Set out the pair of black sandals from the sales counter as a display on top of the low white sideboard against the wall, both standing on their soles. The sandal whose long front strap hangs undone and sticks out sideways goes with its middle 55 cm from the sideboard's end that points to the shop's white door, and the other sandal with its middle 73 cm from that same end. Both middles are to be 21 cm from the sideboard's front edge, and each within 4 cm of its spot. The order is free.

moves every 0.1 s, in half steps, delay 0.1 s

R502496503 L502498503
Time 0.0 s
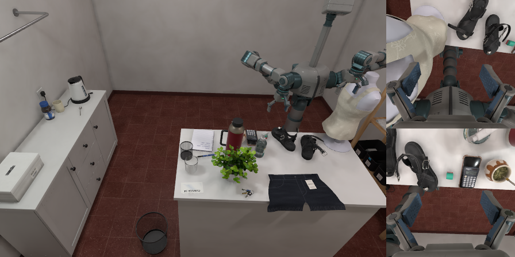C540 R632713547500600501400500494096e593659617 L727681552500600500400500493096e794643592

B498497502
B492488507
B485476514
B478465520
B473456524
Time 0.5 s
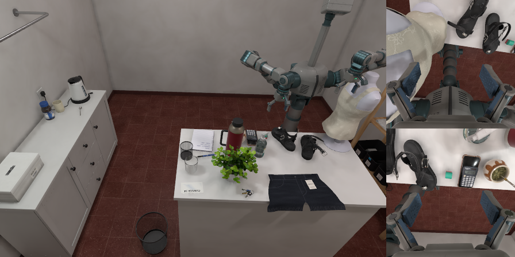C540 R629712549499600501400499490096e584659618 L725682557499600501401499489096e786643600

B469451527
B468448529
B468450529
B471455527
B475462523
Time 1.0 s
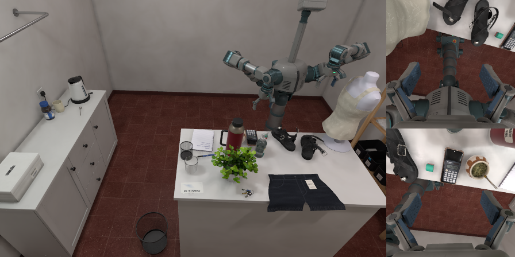C540 R608713554501600501402501481096e564660619 L702681571501600501402501480096e765643618

B481471517
B488482510
B495492504
B496492497
B493482490
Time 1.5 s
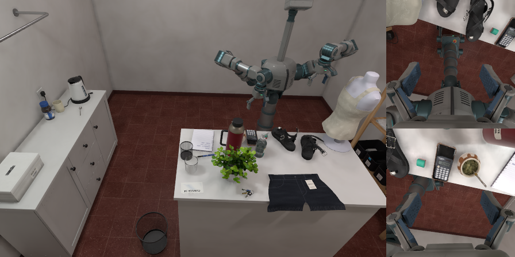C540 R602713556500600501403500477096e552657618 L695682577500600501403500476096e755644629

B488469484
B484457478
B480448474
B477442471
B476442469
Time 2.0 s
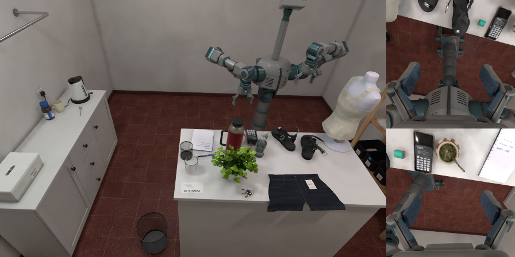C540 R568713566500600501401500485096e520661633 L663682580500600501401500484096e722643625

B476444470
B477449472
B480456475
B484464479
B488473485
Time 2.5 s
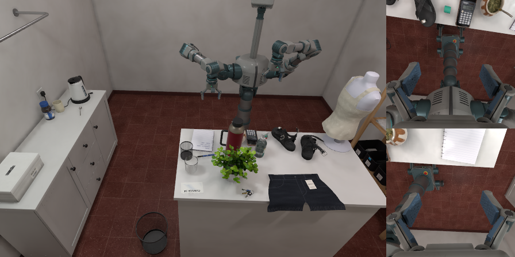C540 R526713583501600501400501495096e491658652 L622681586501600500400501494096e692643626

B493484491
hold
hold
hold
hold
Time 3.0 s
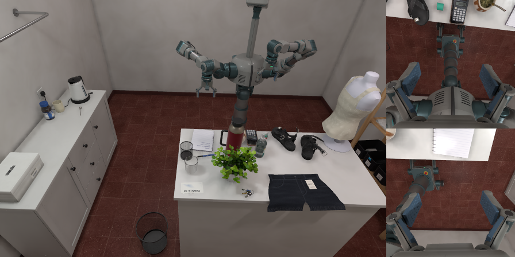C540 R524713585500600501400500497096e487657656 L620682587500600501400500495096e689644626

hold
hold
hold
hold
hold
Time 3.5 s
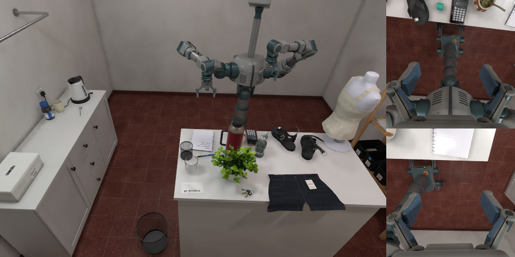C540 R522713585501600501400501497096e485659656 L618681587501600501400501495096e686643626

hold
R495512517 L514504502 B500500500
R483532534498500501500 L522510498500502500500
R469552548498502501500 L529518495500504500500
R460564557498502501500 L535524490500504500500
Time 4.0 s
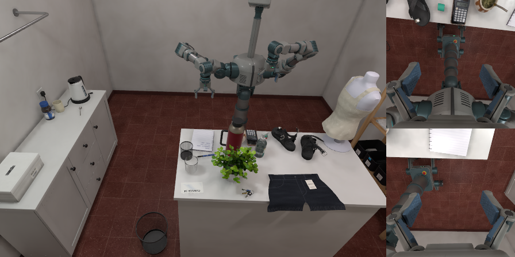C540 R518720591500600500400500497096e480666661 L622684586500600501400500497096e689645625

R464564554498502501500 L537526489500504500500
R470554546497502502500e460592537 L535524490
R473550544e475566540 L538524490500504500500
R479554544500500503500e492516552 L541526491
R481556548500500503500e504482560 L541526491498504501500
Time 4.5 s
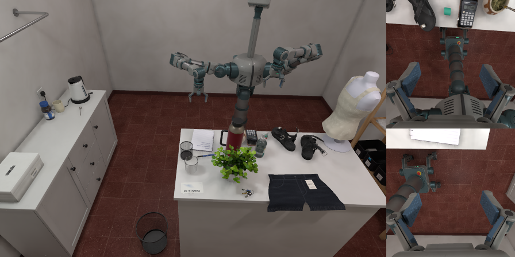C540 R509737603500600497400500498096e470685674 L631692582500600501400500500096e698649624

R507550541500500503500e500496536 L544528491498504501500
R553538522498498501500e490540477 L549530487500504500500
R576524503e482580435 L544530485500504500500
R568510492501498502500e483624417 L534524486499504498500
R554502491502498499500e499668404 L527518492
